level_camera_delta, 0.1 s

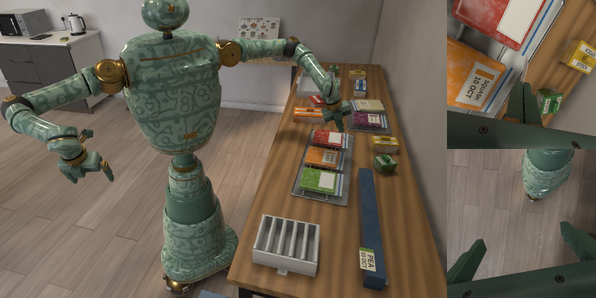R -463 608 776, -1 94 35, 100 0 3, 110. L 482 699 1168, 37 93 0, 93 -37 -5, 0. Base. Camera 1702, -3 55 83, 100 6 0

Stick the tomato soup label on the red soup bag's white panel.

R500500499 L511500546501516508499 B500500500
